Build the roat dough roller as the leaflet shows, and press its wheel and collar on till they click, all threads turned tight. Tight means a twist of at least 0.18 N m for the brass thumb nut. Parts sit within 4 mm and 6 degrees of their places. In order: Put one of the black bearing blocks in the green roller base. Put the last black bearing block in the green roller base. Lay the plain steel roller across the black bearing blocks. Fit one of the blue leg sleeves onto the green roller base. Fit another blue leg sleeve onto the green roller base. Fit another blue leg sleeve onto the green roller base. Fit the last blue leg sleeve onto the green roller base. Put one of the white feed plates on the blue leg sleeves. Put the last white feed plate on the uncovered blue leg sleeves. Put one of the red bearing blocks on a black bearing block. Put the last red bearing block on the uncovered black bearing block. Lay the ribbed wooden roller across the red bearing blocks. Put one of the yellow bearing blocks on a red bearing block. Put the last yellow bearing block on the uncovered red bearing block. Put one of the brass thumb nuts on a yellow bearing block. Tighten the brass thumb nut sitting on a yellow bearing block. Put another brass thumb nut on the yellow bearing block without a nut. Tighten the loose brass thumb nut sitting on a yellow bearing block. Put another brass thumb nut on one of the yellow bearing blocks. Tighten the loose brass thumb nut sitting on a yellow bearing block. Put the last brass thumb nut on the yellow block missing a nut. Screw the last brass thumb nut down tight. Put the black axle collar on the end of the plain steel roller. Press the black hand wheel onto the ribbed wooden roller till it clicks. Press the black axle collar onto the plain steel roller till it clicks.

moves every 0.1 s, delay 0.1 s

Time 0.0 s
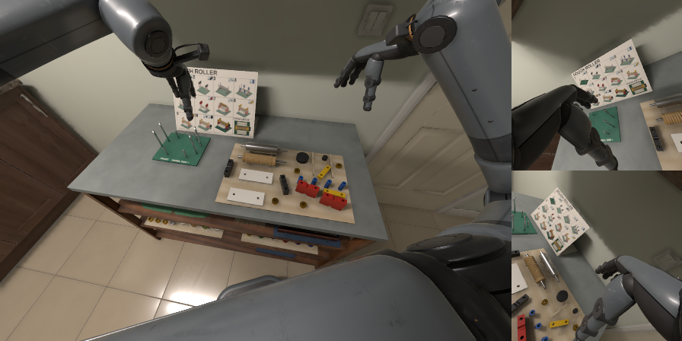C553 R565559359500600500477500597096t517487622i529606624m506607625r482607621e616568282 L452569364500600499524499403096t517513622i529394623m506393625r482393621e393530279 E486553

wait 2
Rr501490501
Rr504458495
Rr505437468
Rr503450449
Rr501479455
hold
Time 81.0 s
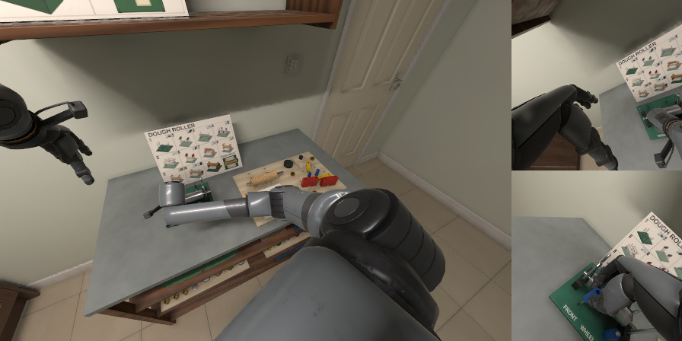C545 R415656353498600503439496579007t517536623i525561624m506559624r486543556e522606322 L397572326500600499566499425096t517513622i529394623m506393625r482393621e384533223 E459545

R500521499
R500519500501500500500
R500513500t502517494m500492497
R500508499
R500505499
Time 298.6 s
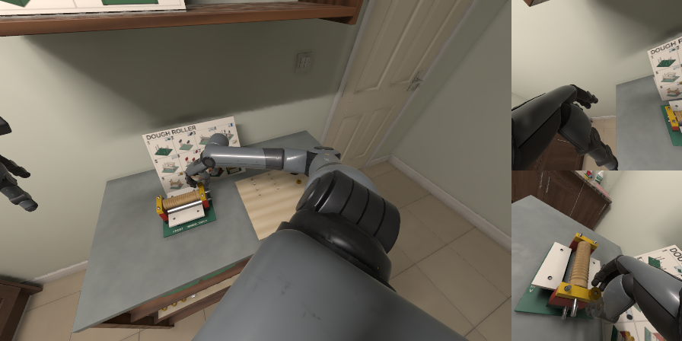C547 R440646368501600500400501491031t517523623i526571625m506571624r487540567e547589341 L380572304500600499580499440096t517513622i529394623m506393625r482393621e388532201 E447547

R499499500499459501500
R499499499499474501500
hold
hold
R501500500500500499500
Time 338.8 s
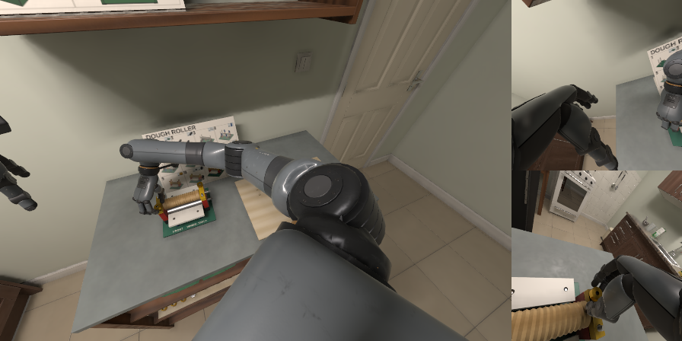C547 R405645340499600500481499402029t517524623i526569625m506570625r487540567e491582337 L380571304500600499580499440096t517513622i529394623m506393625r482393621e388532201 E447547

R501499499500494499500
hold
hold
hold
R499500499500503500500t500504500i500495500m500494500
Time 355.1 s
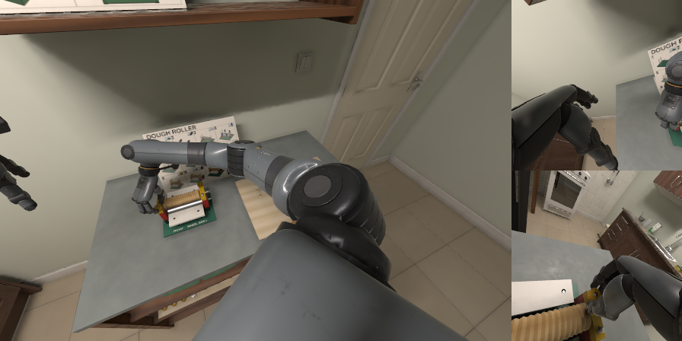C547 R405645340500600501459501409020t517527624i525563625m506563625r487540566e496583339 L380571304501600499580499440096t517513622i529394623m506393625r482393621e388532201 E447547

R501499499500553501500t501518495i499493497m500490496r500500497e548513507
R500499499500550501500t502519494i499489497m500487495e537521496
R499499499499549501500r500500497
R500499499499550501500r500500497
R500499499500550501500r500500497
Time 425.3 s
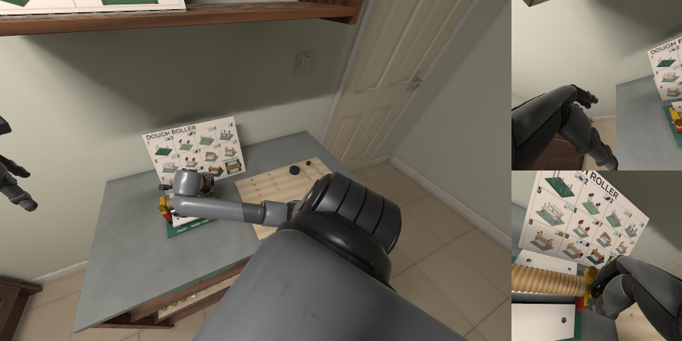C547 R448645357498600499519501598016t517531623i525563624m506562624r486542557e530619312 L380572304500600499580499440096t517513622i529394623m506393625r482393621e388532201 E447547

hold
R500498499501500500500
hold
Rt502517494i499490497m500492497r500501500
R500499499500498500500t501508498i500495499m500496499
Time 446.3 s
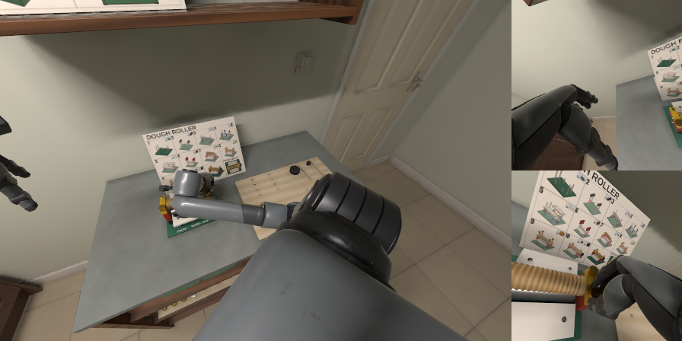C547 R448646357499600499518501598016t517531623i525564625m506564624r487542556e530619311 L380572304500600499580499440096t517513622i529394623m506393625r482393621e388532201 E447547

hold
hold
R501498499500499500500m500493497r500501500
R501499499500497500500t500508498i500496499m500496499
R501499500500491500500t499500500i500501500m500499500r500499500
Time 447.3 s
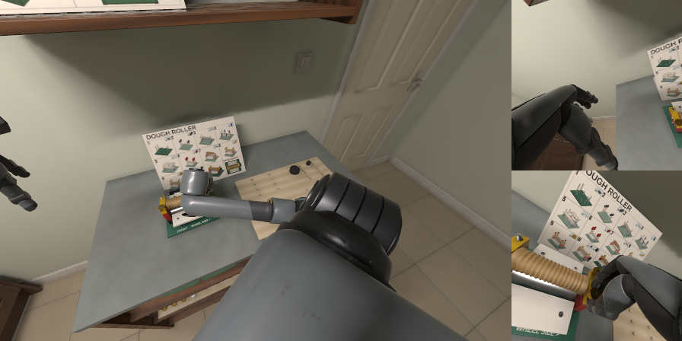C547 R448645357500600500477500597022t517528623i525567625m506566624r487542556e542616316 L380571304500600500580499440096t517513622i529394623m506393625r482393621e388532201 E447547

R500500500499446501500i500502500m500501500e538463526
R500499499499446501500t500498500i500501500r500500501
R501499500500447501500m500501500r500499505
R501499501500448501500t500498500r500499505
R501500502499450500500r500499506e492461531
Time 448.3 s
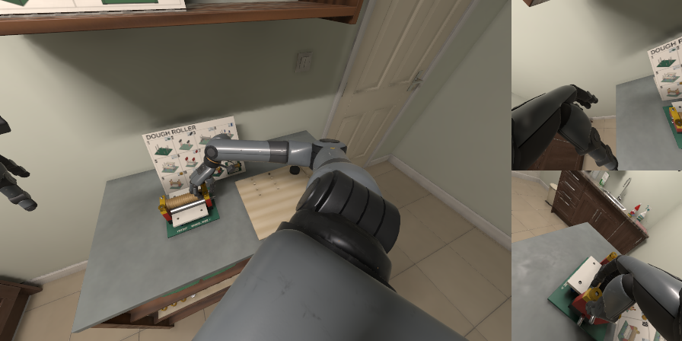C547 R448645357500600501418501442028t517525623i526570625m506569624r487540565e549584343 L380571304500600499580499440096t517513622i529394623m506393625r482393621e388532201 E447547

R498499500500446500500r500500501
R498499500500446500500r500500501
R498499500500446500500
R499498499500460499500
R500498499500482499500
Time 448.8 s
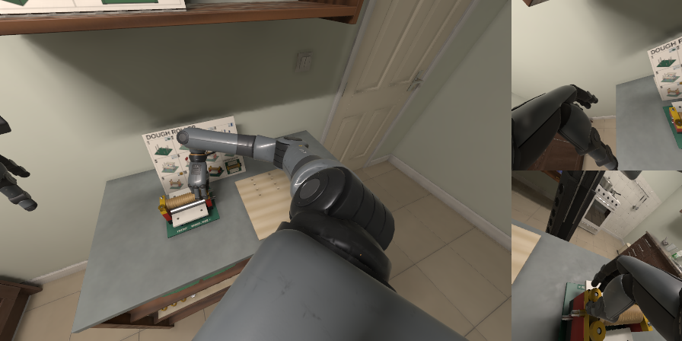C547 R448645357498600500505500400028t517525623i526570625m506569624r487540567e523585346 L380571304500600499580499440096t517513622i529394623m506393625r482393621e388532201 E447547

R501500500500496499500
hold
R500500500i500499500
R499500500500502500500t500505500i499494500m500494500
R499500500500505500500t500510500m500490500
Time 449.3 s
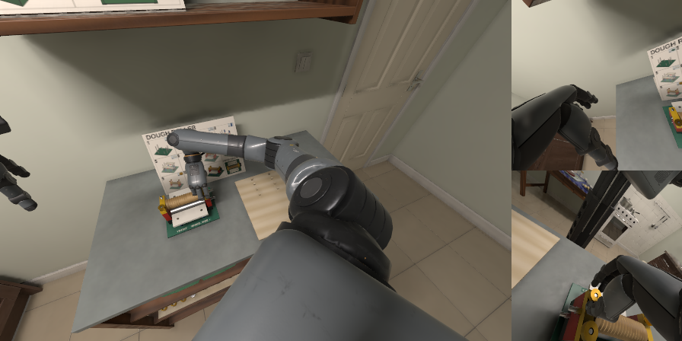C547 R448645357499600500521500402028t517525623i526569625m506569624r487540567e518584346 L380571304500600499580499440096t517513622i529394623m506393625r482393621e388532201 E447547

R501500499500518500500t499506500i499494500m500495500
R502500499500537500500t500499500i500498500m500499500
R502500499500550500500t501508497i500496498m500497498r500500499e546501499
R502500500500554501500t502516495i499493497m500492496r500500497
R501499500500554501500t503521493i499491497m500490495
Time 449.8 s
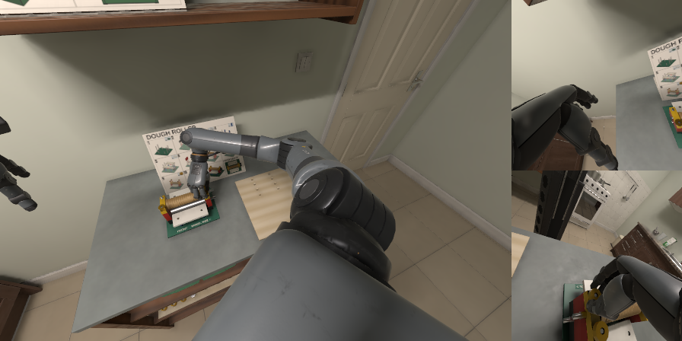C547 R448645356500600500472500404019t517529623i525563625m506564625r487540566e531585345 L380571304500600499580499440096t517513622i529394623m506393625r482393621e388532201 E447547

R501499500499553500500t503519494r500500497
R501499500500552500500m500489496r500500497
R501499499500550501500t503517494r500500497e537503485
R500499499500549501500i499490497r500500497e529517479
R500499499500548501500r500500497
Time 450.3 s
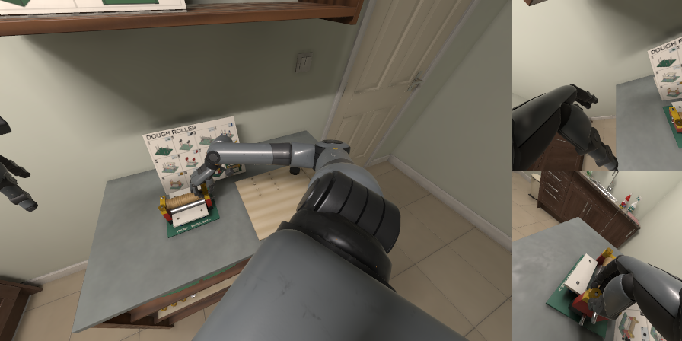C547 R448645357501600500404501471016t517531623i525563624m506564624r487540561e555585340 L380572304501600499580499440096t517513622i529394623m506393625r482393621e388532201 E447547

R500498499501549501500e510535470
R500498499501552500500r500501498
R500498499500553500500
R500498500501554500500
R500498500501554500500t502516495r500501499
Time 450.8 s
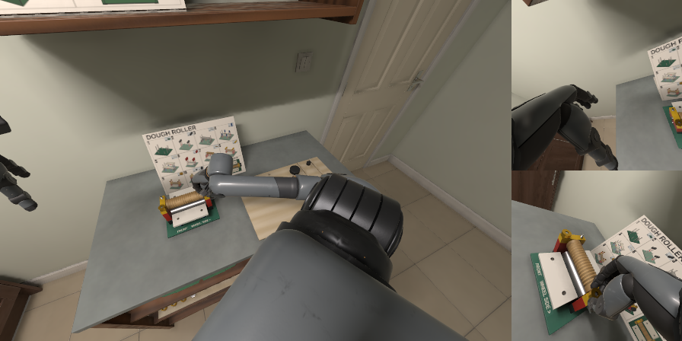C547 R449645357500600499420500561016t517532623i525563625m506564625r487541558e557604324 L380572304500600499580499440096t517513622i529394623m506393625r482393621e388532201 E447547

R500498500501554499500e455529479
R500498500500554499500
R500498500500554499500
R500498499500547499500
R500498498500526499500e471503494
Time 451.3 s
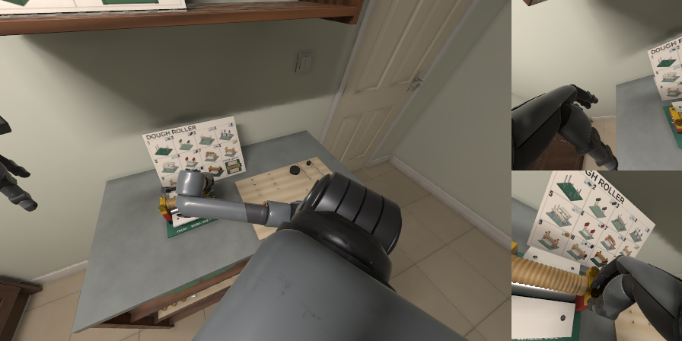C547 R449646357499600499510501599016t518531623i525563624m506563624r487542557e533619311 L380572304500600499580499440096t517513622i529394623m506393625r482393621e388532201 E447547

R501498498500508500500
hold
hold
R501498499500496499500t501512497i500494498m500494497
R501498499500491499500t500503499i500498499m500498499
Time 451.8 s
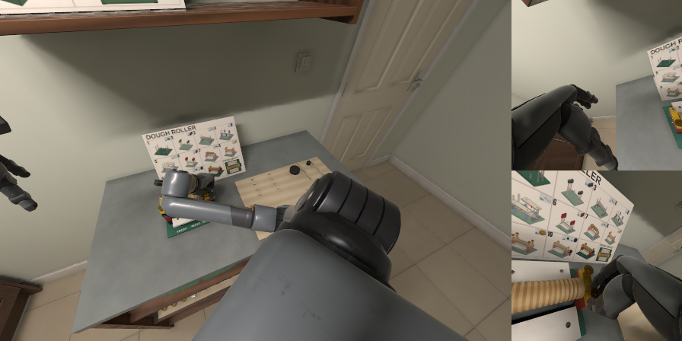C547 R448646356499600500534501594016t518531623i525563625m506563624r487542557e525620309 L380572304500600499580499440096t517513622i529394623m506393625r482393621e388532200 E447547

R501498499500476500500t500499500i500501500m500501500
R502499499500460501500t499499500i500501500m500501500
R502499499500454501500t499498500i500502500m500502500e549485517
R501499499500453500500t499498500i500502500m500502500
R500500499500452500500t500496500i500503500m500504500
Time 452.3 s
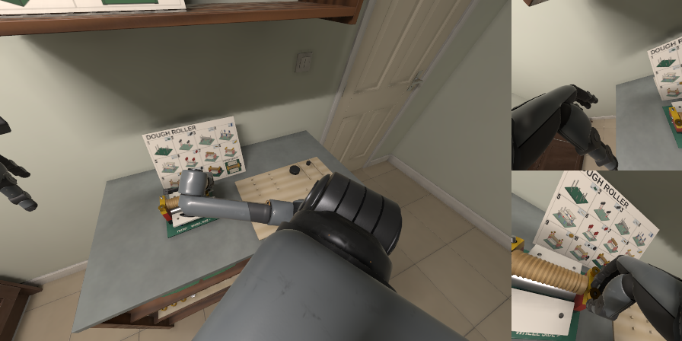C547 R448645357500600500484500599021t518528623i525566625m506565625r487542557e540616315 L380571304500600499580499440096t517513622i529394623m506393625r482393621e388532201 E447547

R500500499500452501500t500498500i500503500
R501500499500452501500
R501499499500455501500t500499500m500501500r500499504
R501499500500472501500r500499505
Rt499499500r500499505
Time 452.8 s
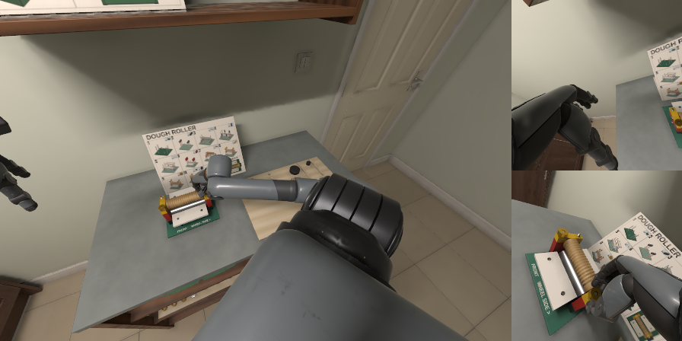C547 R449645357500600501414500551027t518526623i526570625m506569625r487542558e558602326 L380572304500600499580499440096t517513622i529394623m506393625r482393621e388532201 E447547

Rr500499505
Rr500499505
Rt500502500i500497500m500497500
R500499500500502500500t500508500i499491500m500495500
R500500500500508500500t500509500i499495500m500495500
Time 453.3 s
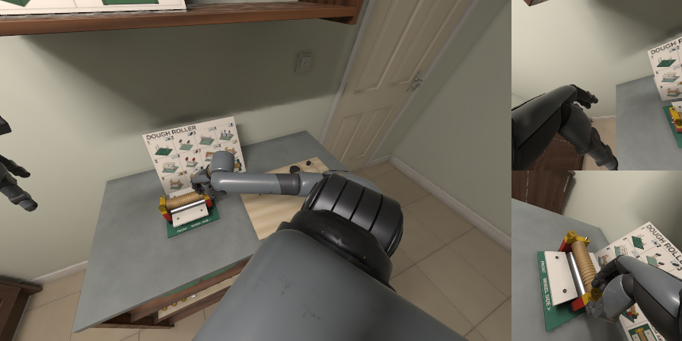C547 R449645357500600501410499543027t517525623i526569625m506569625r487540566e559600327 L380572304500600499580499440096t517513622i529394623m506393625r482393621e388532201 E447547

R500500500500523500500t500503500i500499500m500495500
R500501499500538500500t501500500i500497499m500499500e482527480
R499501499500546500500t501507498i499492498m500496498r500500499
R499500499500547500500t502516495i499489497m500492496r500500497
R500500500500547499500t502520493i499488496m500489495e459524483
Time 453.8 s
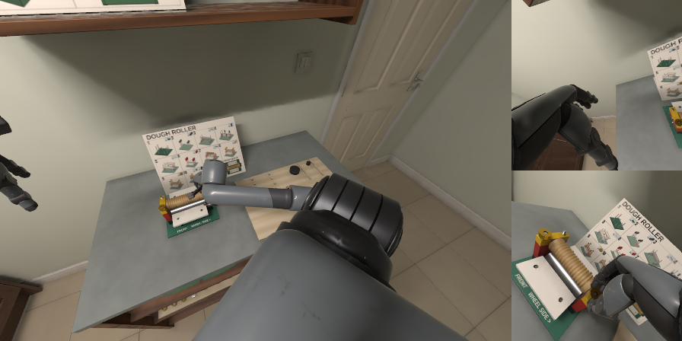C547 R448645357499600500442499582019t517530624i525565625m506565625r487540566e551610320 L380572304500600499580499440096t517513622i529394623m506393625r482393621e388532201 E447547

R500500500500547499500r500500497
R501499500500547499500t502516495i499491497m500491496r500500497
R501499500500544499500t503513496i499493498m500493497r500500497
R501499499500527499500t505515496i499491498m500492497r500500497
R502499499500510500500t506517495m500491497r500500497
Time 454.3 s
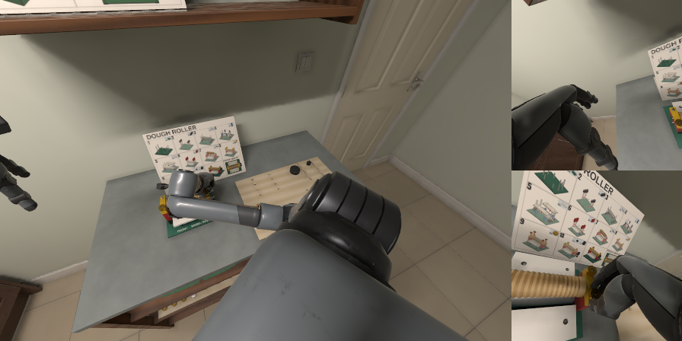C547 R448645356500600500530501595016t514532623i525563624m506565624r487540561e526620309 L380572304500600499580499440096t517513622i529394623m506393625r482393621e388532201 E447547

Rt506518494i499489497m500489496 L503499500
Rr500501498 L502499499
Rt505514496i499492498m500492497
Rt501505499i500497499m500498499r500500501
Rt500499500i500501500m500501500
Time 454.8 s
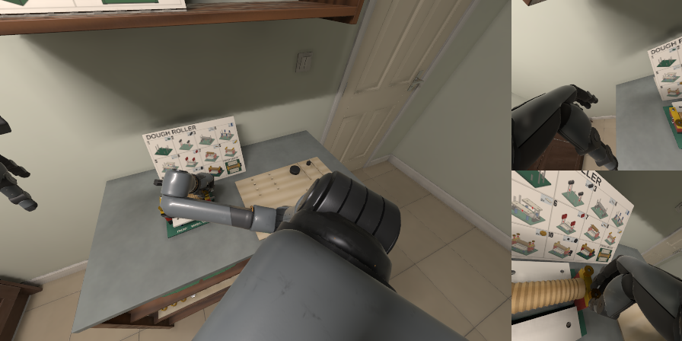C547 R448645356499600500533501594016t514532623i525563625m506564624r487541558e525620309 L380572304500600499580499440096t517513622i529394623m506393625r482393621e388532201 E447547

Rt500499500i500501500m500501500
Rt500498500i500502500m500502500
Rt500498500i500501500m500503500
Rt500494500i501505499m500506500r500500501
Rt502495500i501505499m500503500r500500504
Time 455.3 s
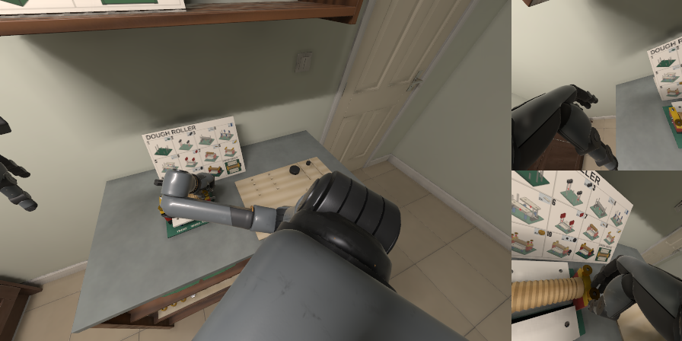C547 R449645356499600500534501594022t514529623i525567625m506567625r487540559e525620309 L380571304500600499580499440096t517513622i529394623m506393625r482393621e388532201 E447547

Rt502496500r500500505
Ri500501500r500500505
Rt501499500i500499500
Rr500500502
hold
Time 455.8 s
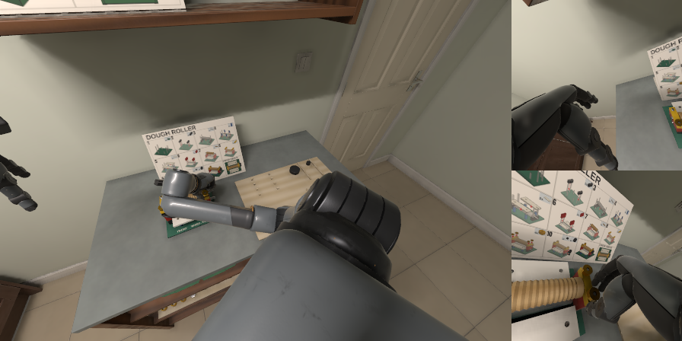C547 R449645356499600500533501594031t516523623i526571624m506571625r487540566e525620309 L380572304500600499580499440096t517513622i529394623m506393625r482393621e388532201 E447547

Rr500500501
hold
R500500500500496500500e505498505
R500500500500478500500e524495511
R500500500500459500500
R501500499500450500500
R501500499500448501500e551479519
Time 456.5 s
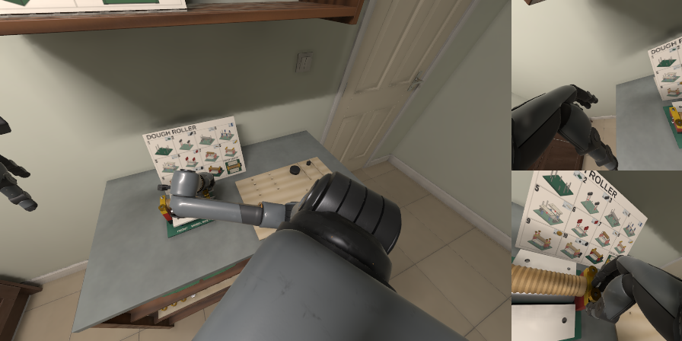C547 R449645357500600500503500600031t516523623i526571624m506570625r487540566e535618313 L380572304501600499580499440096t517513622i529394623m506393625r482393621e388532201 E447547

R501500499500448501500
R501500498500448501500
R501500499500448501500
R501500500500448501500
R501500500500450501500
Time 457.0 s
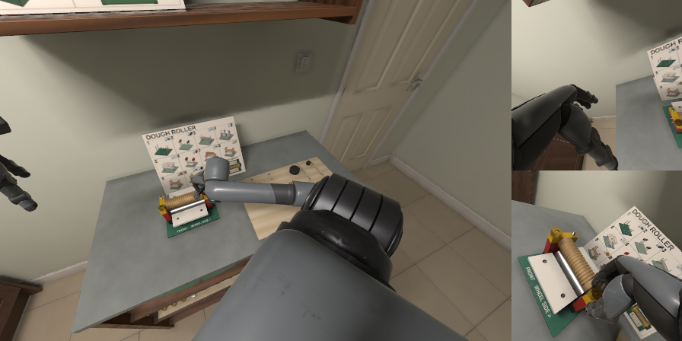C547 R448646357500600500419500558031t516523623i526570624m506570625r487540566e557604325 L380571304500600500580499440096t517513622i529394623m506393625r482393621e388532201 E447547

R501499501500451501500
R501499502500451500500
R500500503499451500500e477481521
R499499502499450500500
R499499500499449501500 L500500500
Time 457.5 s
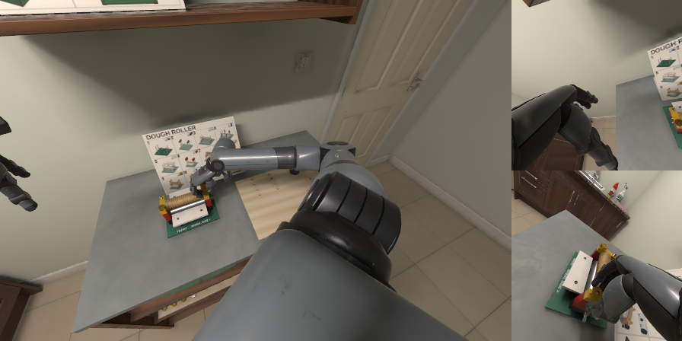C547 R449646357500600501405501469030t516523623i526570624m506570624r487540566e555584340 L380572304500600499580500440096t517513622i529394623m506393625r482393621e388532201 E447547

R499499500499448500500
R499499500499449500500
R499498500500465500500
R499499499500485499500
hold
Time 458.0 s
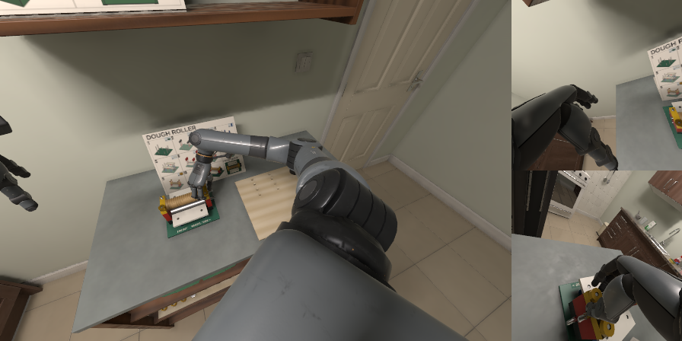C547 R449646357499600500462500407031t516523623i526570624m506570625r487540566e535585345 L380572304500600499580499440096t517513622i529394623m506393625r482393621e388532201 E447547

R501499500500500500500
R501500500
hold
hold
R500500500
